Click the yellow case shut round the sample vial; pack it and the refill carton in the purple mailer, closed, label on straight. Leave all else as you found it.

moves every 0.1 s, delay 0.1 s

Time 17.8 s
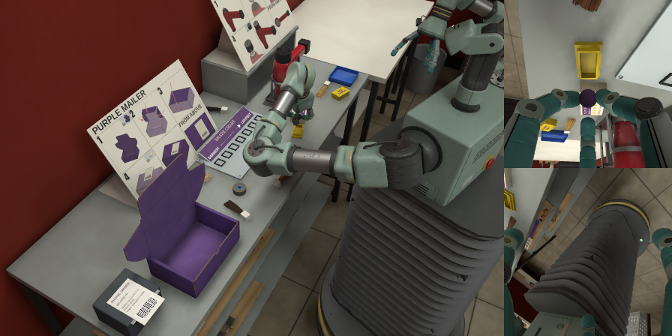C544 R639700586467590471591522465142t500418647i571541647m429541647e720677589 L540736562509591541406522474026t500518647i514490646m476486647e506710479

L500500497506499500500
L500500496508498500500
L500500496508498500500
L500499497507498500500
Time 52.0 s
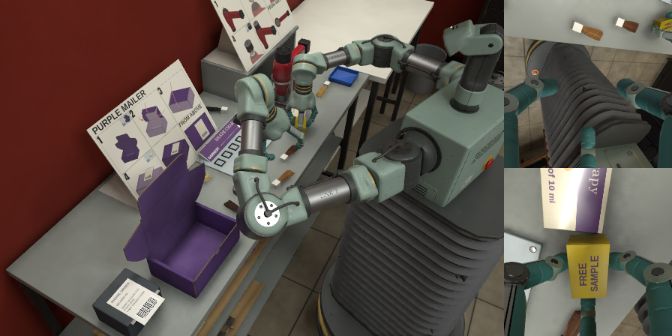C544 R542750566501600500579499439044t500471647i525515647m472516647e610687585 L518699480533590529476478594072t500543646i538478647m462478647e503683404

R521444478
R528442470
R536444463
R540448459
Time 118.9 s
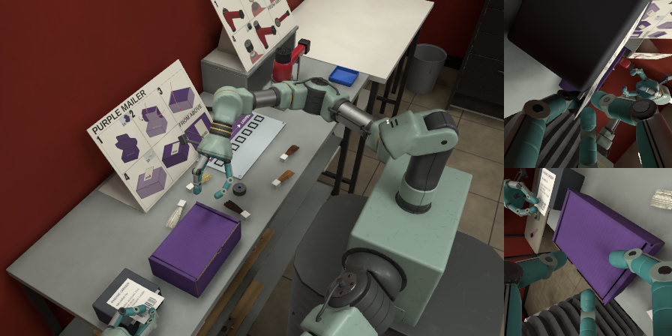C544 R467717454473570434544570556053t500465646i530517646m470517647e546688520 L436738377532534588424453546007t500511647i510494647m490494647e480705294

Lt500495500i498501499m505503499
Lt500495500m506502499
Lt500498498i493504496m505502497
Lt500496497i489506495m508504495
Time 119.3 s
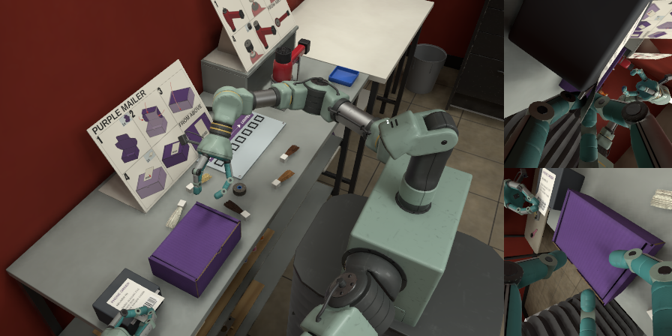C544 R467717454473570434544570556053t500465646i530517646m470517647e546688520 L436738377532534588424453546001t500507647i509495648m492496648e480705294

Lt500498497i492505496m506503496
hold
Li493504496
Lt500497499
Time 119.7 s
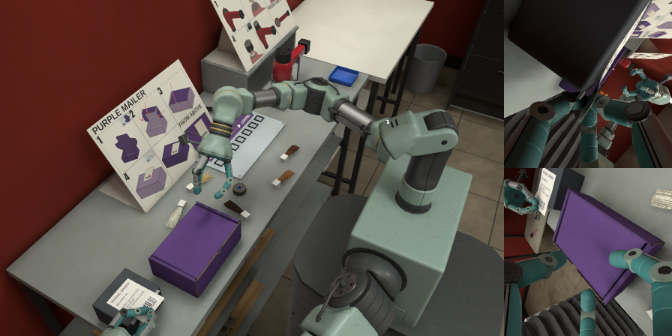C544 R467717454473570434544570556053t500465646i530517646m470517647e546688520 L436738377532534588424453546000t500508646i508496647m493497647e480705294

L501498501
L501494501
L502489501
L504481504
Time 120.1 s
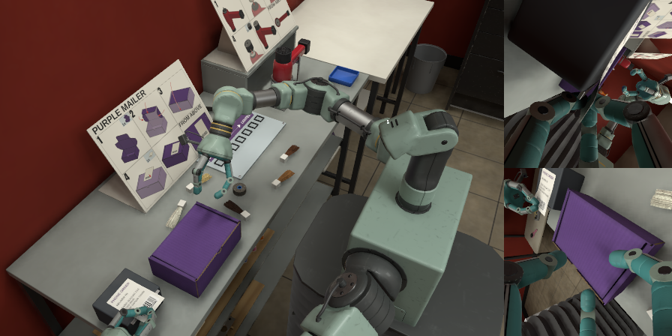C544 R467717454473570434544570556053t500465646i530517646m470517647e546688520 L436737377532534588424453546000t500508646i508496647m492497647e480704294

L507474508
L512468516i492504496
L518466523499500501500i493504496m505502497
L523469532498501501500
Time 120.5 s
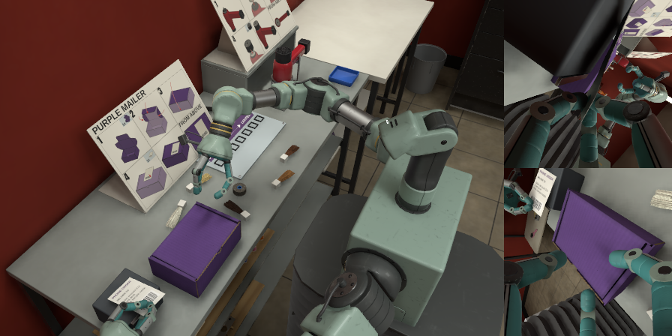C544 R467717454473570434544570556053t500465646i530517646m470517647e546688520 L438730380532534588424453546000t500508646i507496647m493497647e480702292

L528475539497501502500
L532483545495501502500
L535490549494501502500
L536493551493501502500
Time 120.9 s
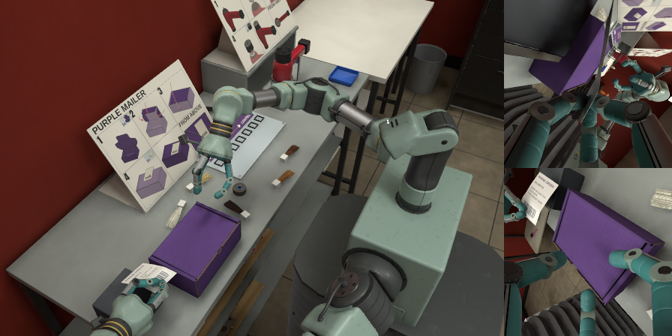C544 R467717454473570434544570556053t500465646i530517646m470517647e546688520 L446724391532538587426454548000t500508646i507496647m493497646e479700293

L537496552493501503500
L537496552493501503500
L537496552493501503500
L537496552493501503500
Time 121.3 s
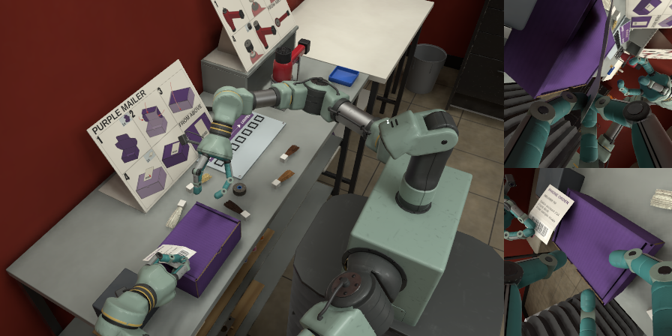C544 R467717454473570434544570556053t500465646i530517646m470517647e546688520 L457723406532545583427455552000t500508646i507496647m493497646e475702299

L536497551493501503500e476501535
L532500546494500503500
L527505538495500502500
L519512526496500502500
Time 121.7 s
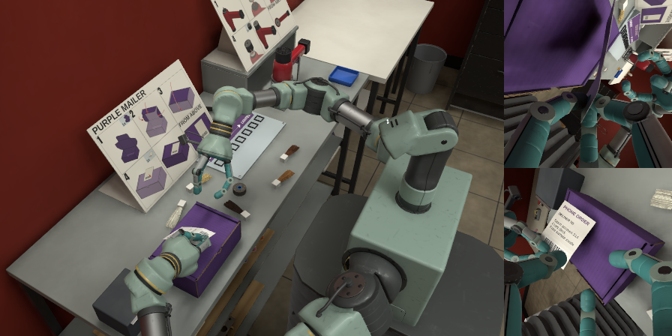C544 R467717454473570434544570556053t500465646i530517646m470517647e546688520 L467723421531552579429457556000t500508646i507496647m493497646e468702309

L512518515
L506520507
L503520503
L502516501
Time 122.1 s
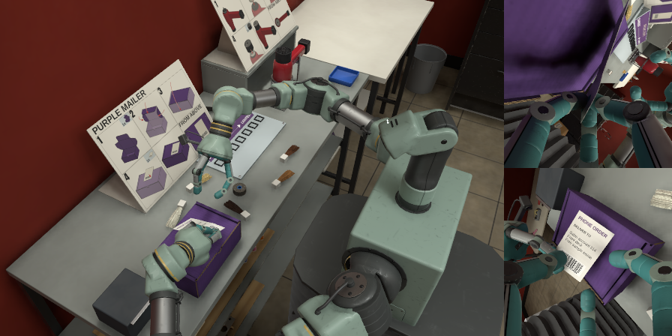C544 R467717454473570434544570556053t500465646i530517646m470517647e546688520 L471728426531555578430458557000t500508646i507496647m493497646e467705312

L501511500
L501505500500500500500
hold
hold
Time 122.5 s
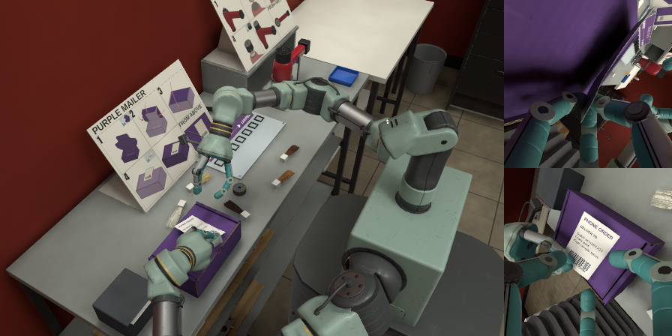C544 R467717454473570434544570556053t500465646i530517646m470517647e546688520 L471732426531555578430458557000t500508646i507496647m493497646e468706312

hold
hold
hold
L501499500
hold
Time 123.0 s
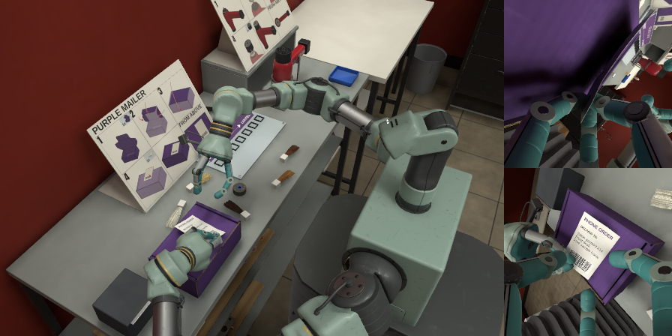C544 R467717454473570434544570556053t500465646i530517646m470517647e546688520 L471732426531555578430458558000t500508646i507496647m493497646e468706312

hold
R499502495t500503500i497498500m503498500
R496505489t500511500i490494500m510494500
R492510480500499499500t500511500m510494500
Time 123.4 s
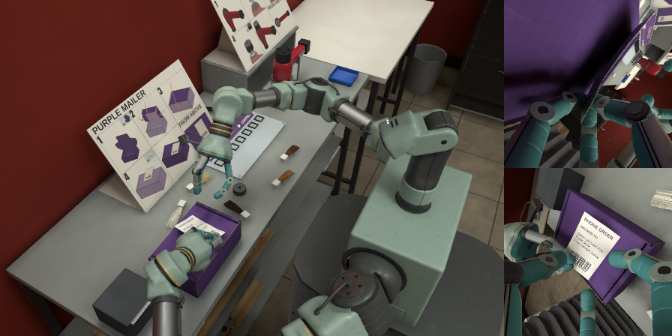C544 R466717453473570434544570556046t500469646i527515646m473516647e546688519 L471732426531555578430458558000t500508646i507496647m493497646e468706312

R489513473t500503500i496498499m505497499
R487516468499499499500t500513495i483490492m517490492
R487517467t500503499i496498499m504498499
R488518470t500512496i486492494m514492494
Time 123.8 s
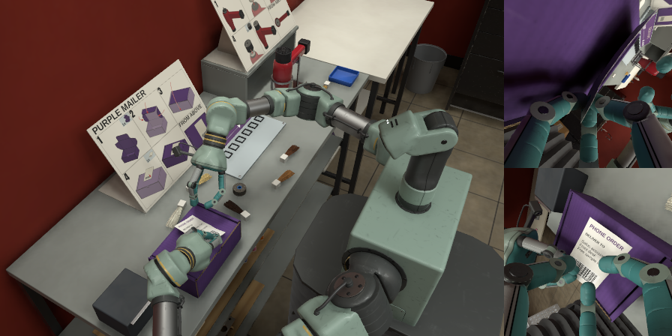C544 R462722445475570433545570556017t500481644i514508642m487508643e540691514 L470732426531555578430458558000t500508646i507496647m493497646e468706312

R490519476t500496503i506504504m494504504
R493519483t500503500i496498499m504498499
R496518489t500494503i508505504m491505504
R498516493
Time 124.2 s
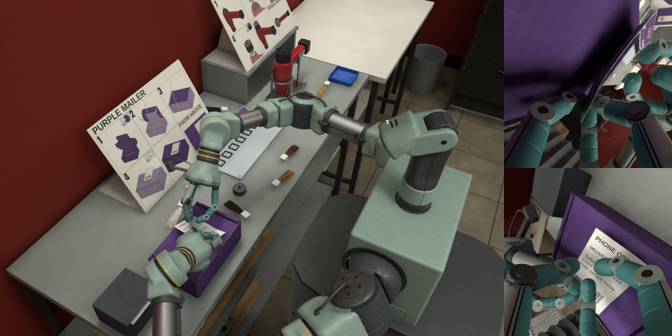C544 R459728438475570433545570556017t500482645i513508644m487508644e536695510 L470732426531555578430458557000t500508646i507496647m493497646e468706312

R500514497
R501512499 L501499500500499499500
R502510500501500502500 L501499500499498497500
R502507500502500504500 L500499500498496494500
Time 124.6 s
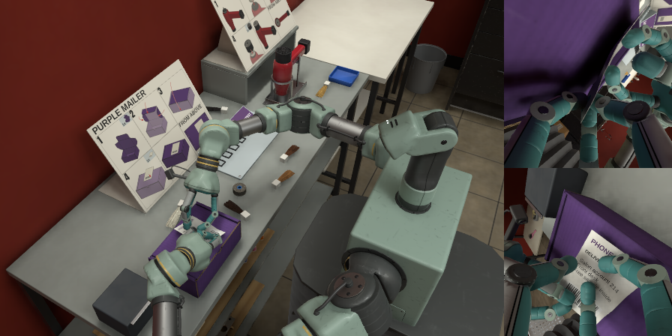C544 R458732438475570433544570556028t500478647i519511646m481511646e536697509 L470732426531555578429459557000t500508646i507496647m493497646e468706312

R503506500503500506500i501501501 L500499501496494491500
R503505500504500508500 L499499502495492488500
R503505500505500509500i502502502 L499499503495491487500
R503504499505500509500i503503502m501502501 L498500503495490487500
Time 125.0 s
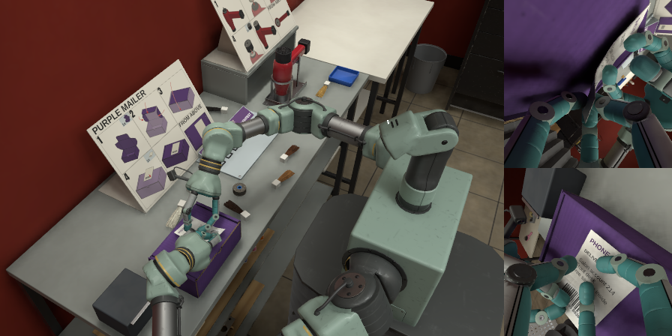C544 R459733437470570436539571559026t500478647i517509645m480509646e537698511 L470732426531555578421469553001t500508646i508495648m492498646e468706312

R503504499505500509500i503504502m501503501 L498500502495490487500m507501497
R503504499504500508500i504505502 L499500502495492489500t500496498i491506495m508501497
R503504499504500506500 L499499501496493491500m508502496
Ri504506502m500504501
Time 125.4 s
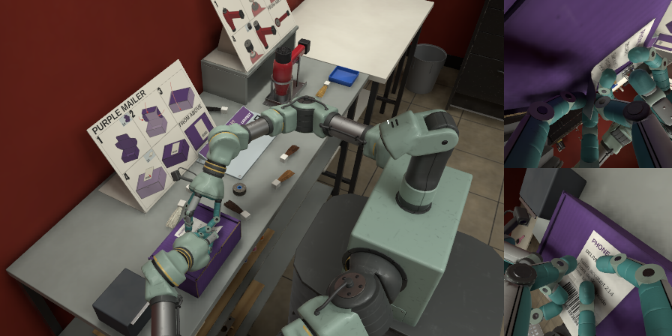C544 R459734437464570439533571562026t500478647i518509646m481509646e539698512 L469733427531555578414482547001t500508646i508495648m492498646e467707313

Ri504506502m499505501
Ri504506502
Ri504507502m499506502 L501499501500500499500
Ri505507503m498506502
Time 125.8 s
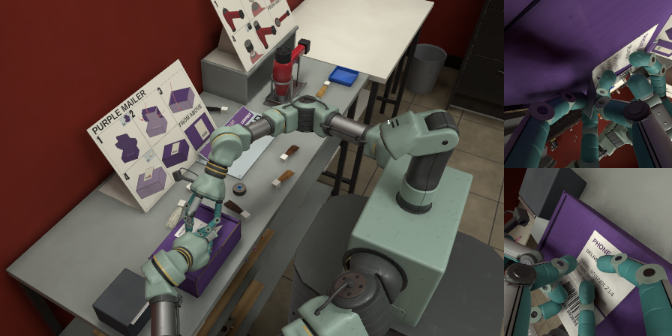C544 R459734437463571440532571563026t500478647i518509646m482509646e539698512 L469733427531555578412485545001t500508646i508495648m492498646e467706313

Rm498507502
Ri505508503
Rm498508502
R501504501i506508503m497508502 L502498502t500499499i495503496m504499498
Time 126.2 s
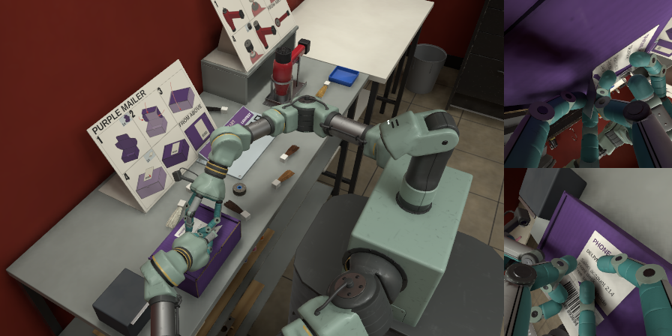C544 R459734437463571440532571563026t500478647i518510646m482510646e539698512 L469733427531554578412486545001t500508646i508495648m492498646e467707313

R501505502500501500500 L501496503t500506500i502499498m496495500
R501506502i506508503 L501495505t500511501i508496499m492492501
R502507503i507509503m497509503 L501494505i508495499m491492501
L501494504i507495500m493494501
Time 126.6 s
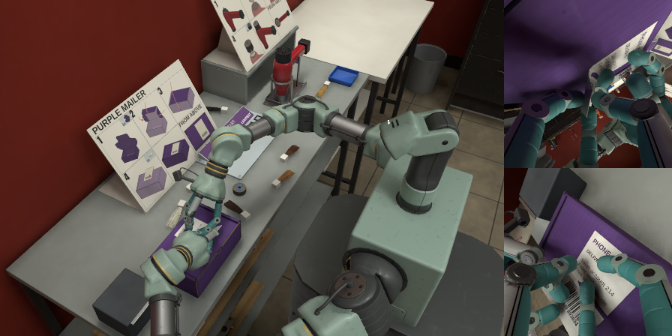C544 R459734437462570440532571563026t500478647i518510646m481509646e539698513 L469732428531554578412485546017t500517647i514492647m486492646e467706314

L502495502t500503500i505496500m496498500
Ri507510503m496511503 L506496498
Ri507511503 L511497495
Rm496512503 L515497492
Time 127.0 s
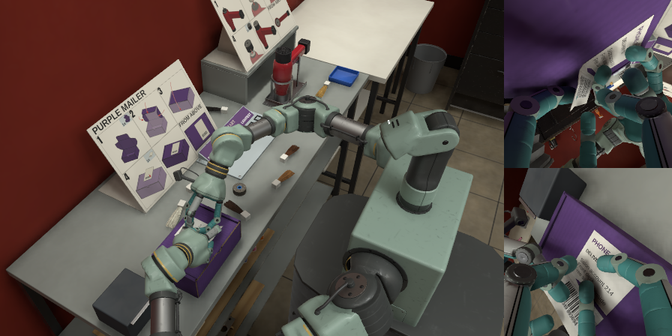C544 R459734437462570440532571563026t500478647i519509646m481508646e539699513 L470731428531554578412485545026t500520647i521491647m483490646e467706314

Ri508512503m496513503 L518497490i498498499
L520497489i496497499
Rm496514502 L521497488i493493499
R501506502i508513503m497515502 L520497489i491491499
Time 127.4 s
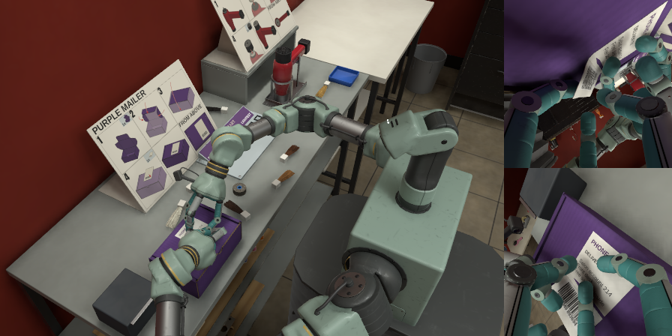C544 R459734437462570439532571562028t500478647i518510646m478508647e539699513 L474731425531554578412484545027t500520647i525498647m483490646e468706310

R500505503 L517497491i489489498
R500501502i509512504m499515502 L509499495i497498500m501500500
R501496503m499515502 Li500502500
R502488507m500515502 Li502503501
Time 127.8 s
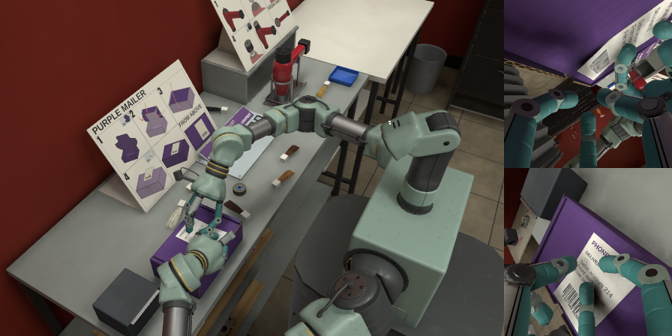C544 R459733437462570440532571563031t500478647i520513647m479512647e539698513 L478730423531554578412485545023t500520647i516488646m483490646e470705308

R505483510m500513501 L502499501
R506480511i505507502
R507481510i501501500m500504500
R506485507i495493498m501492499
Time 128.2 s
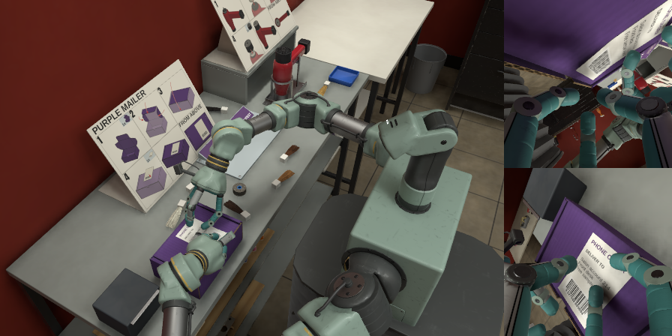C544 R460729440462571440533571563043t500478647i527521650m480524648e540695515 L478730423531555578412486546023t500520647i517490647m483490646e470705308

Ri493491497m501489499
Ri494492498m501489499
hold
Ri498498499
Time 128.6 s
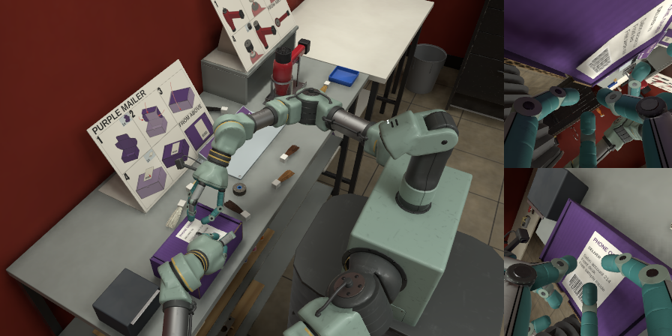C544 R461727441462571440532571563030t500478647i520512647m480512647e541694515 L478730423531554578412485546023t500520647i517490647m483490646e470705308

hold
R502498499t500496500i503501500m497501500 L501497500t500504500i503498500m496498500
R504497491t500488500i511506500m490506500 L499488496t500512500i510494500m489494500
R505495483t500480500i518510500m483510500 L496478491t500520500i517490500m482490500
R507494475t500483500m485509500 L492471484t500519500i518490500m482490500
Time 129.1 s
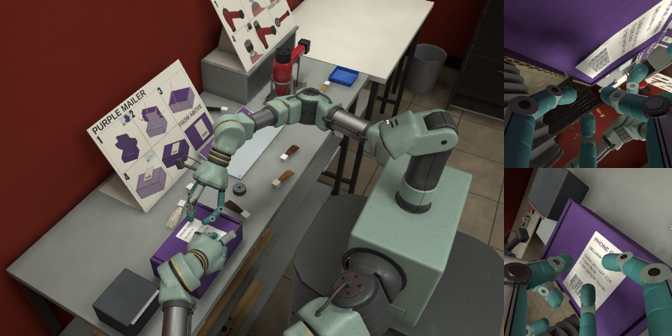C544 R461727439462571440532571563049t500466647i528516647m472516647e541693515 L478728422531555578412485546044t500531647i525486647m475485647e470704307

R507495474 L489468477
R506502479 L486468471
R504511488 L483469467500501501500
R502520495 L479473465498504504500
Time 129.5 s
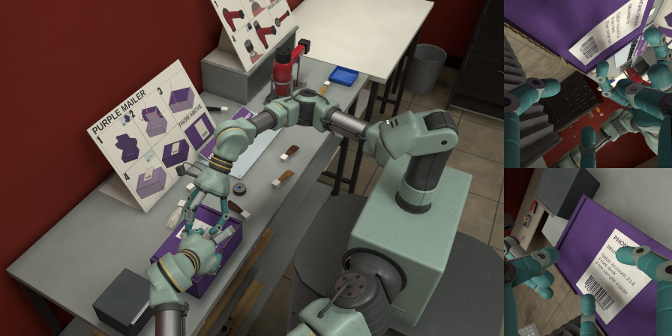C544 R462727432462571440532571563070t500456647i537522647m463522647e538693513 L473719414531555578412485545070t500543647i538479647m463479647e472698301

R502525499 L475477464496507508500
R501520500 L471480464494511511500
R502510501 L470483464493513513500
R502495501 L469484464493514514500
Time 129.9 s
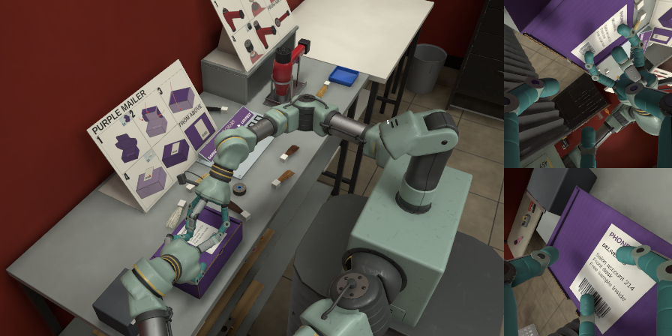C544 R463732432462570440532571563069t500456647i538520646m463519646e539697512 L465713403532561572418479554071t500543647i538479647m462478647e474693298

R501485499500500499500 L468485463493514514500
R498483495i500503500m499505500 L468485463492515515500
R495486489m499502500 L468484464492515515500
R494494485 L469484464492515515500
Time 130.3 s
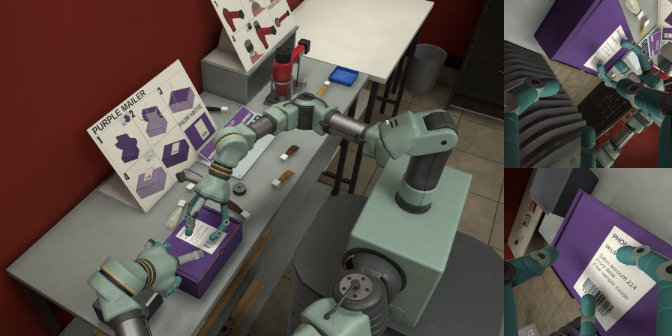C544 R462729431463571440533570563071t500456647i538522646m462523647e537695512 L454709392532571563431472567071t500543647i538479647m462478647e473688299

R493500484m500499500 L471485466492514514500
R494509488 L479488474494510510500
R497516493
R500516497i500499500
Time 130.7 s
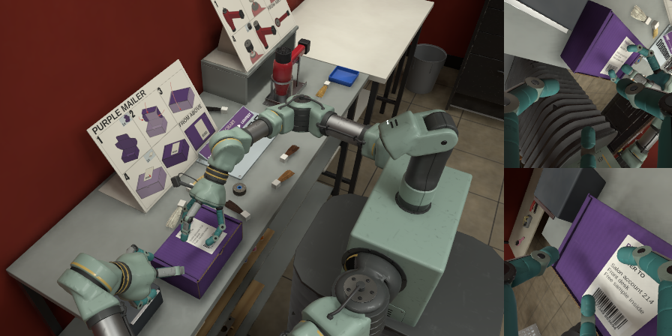C544 R460731427463571440533570563071t500456647i538522646m462522647e534696508 L446706383531578554443469577071t500543647i538479647m462478647e471684300

R501509499
R502495500
R502485501i500502501m500503501
R507483510i500503501m499504501
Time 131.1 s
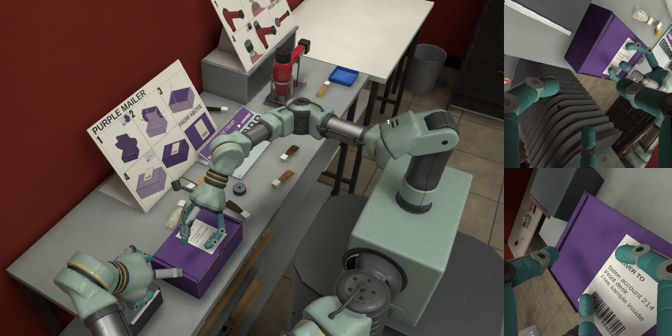C544 R460732427463571440533570563070t500456647i538521646m463521647e534696508 L446706382530579553444469577071t500543647i538479647m462478647e471684301

R513486521m499502500
R519494531
R520499534m500500499
R516509526
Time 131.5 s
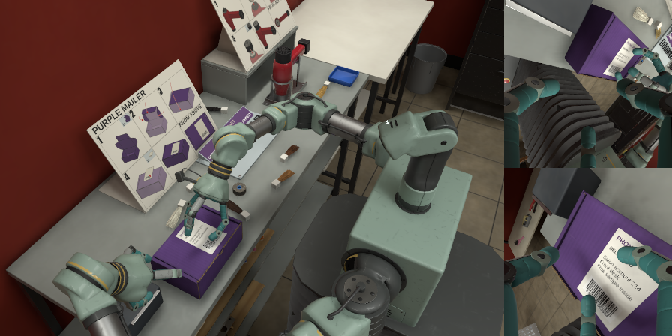C544 R464729434463571440533571563072t500456647i538522647m462522647e540695514 L446706382530579553444469577071t500543647i538479647m462478647e471684301

R510517515i500499500
R505517506
R502509502
R501495500i500502500m500501501
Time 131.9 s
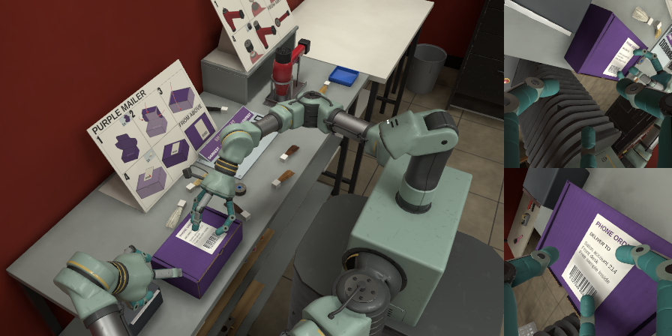C544 R466732438462571440533571563069t500456647i538519646m462519646e543697516 L446706382530579553444469577071t500543647i538479647m462478647e471684300

R502482500
R504470506i500504500m500503501
R509461513i500502500
R519463523
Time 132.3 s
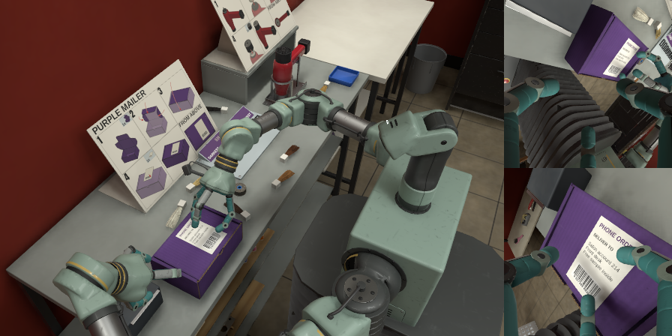C544 R466726439463571440533570563071t500456647i538522647m462522647e543693517 L446706382530579553444470577071t500543647i538479647m462478647e471684301

R528468531i500499500
R534474536i500499500
R536476538500500501500
R537478538
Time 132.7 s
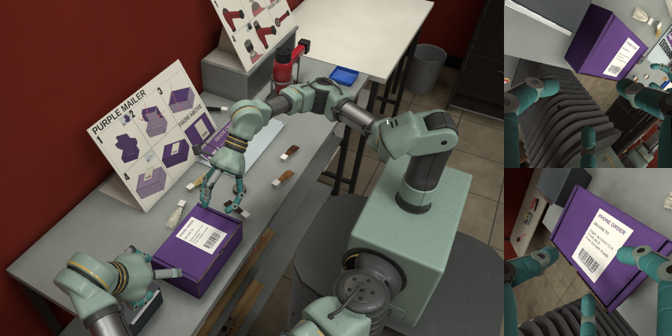C544 R475718448462571440533571563071t500456647i538522647m462522647e553689525 L446706382530579553444469577071t500543647i538479647m462478647e471684300

R537478538
R538478538
R538478538
R538478538
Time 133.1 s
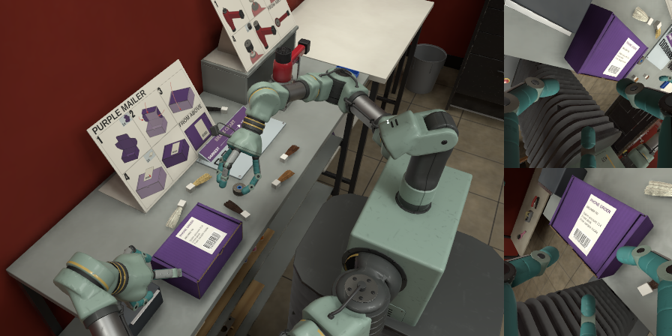C544 R486711460462570440532571563071t500456647i538522647m462522647e567686531 L446706382530579553444469577071t500543647i538479647m462478647e471684300

R536479536
R527484527
hold
hold
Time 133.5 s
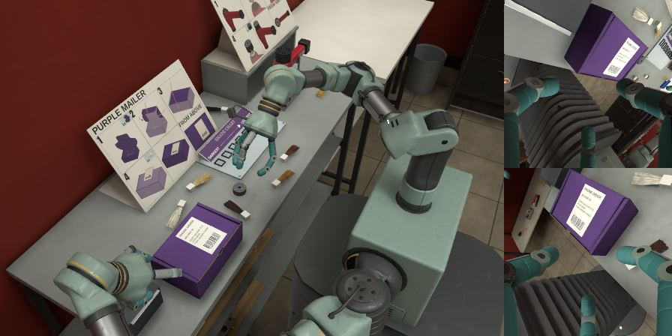C544 R495706469462570440532571563071t500456647i538522647m462522647e578684535 L446706383530579553444469577071t500543647i538479647m462478647e471684300

hold
hold
hold
hold
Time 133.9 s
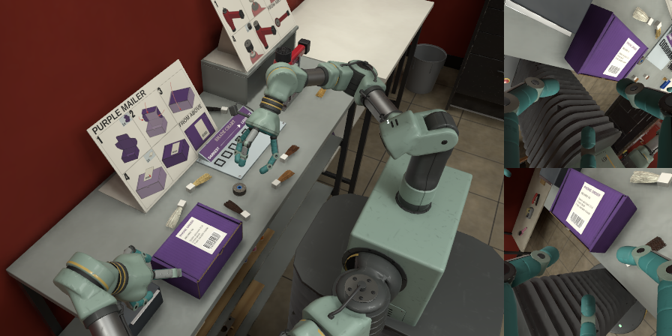C544 R495706469462571440532571563071t500456647i538522647m462522647e578684535 L446706382530579553444470577071t500543647i538479647m462478647e471684301

hold
hold
hold
hold
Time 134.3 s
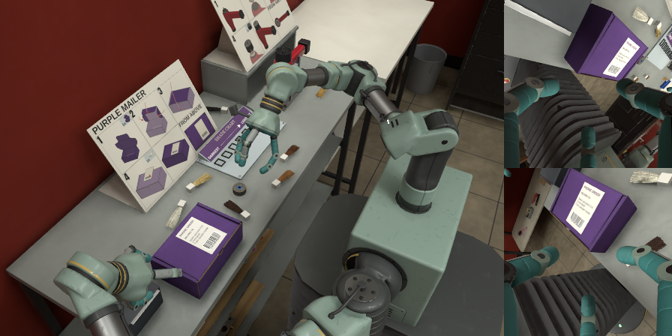C544 R495706469462571440532571563071t500456647i538522647m462522647e578684535 L446706382530579553444469577071t500543647i538479647m462478647e471684301

hold
hold
hold
hold
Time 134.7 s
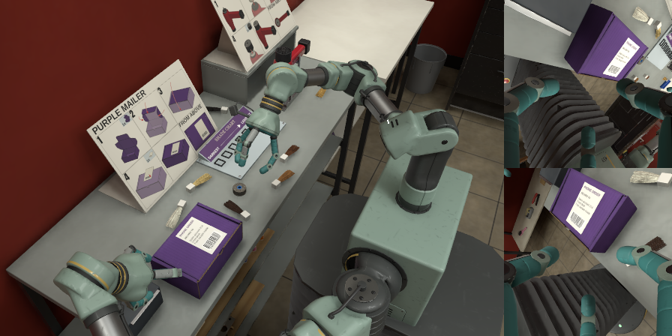C544 R495706469462571440532571563071t500456647i538522647m462522647e578684535 L446706382530579553444469577071t500543647i538479647m462478647e471684301

done
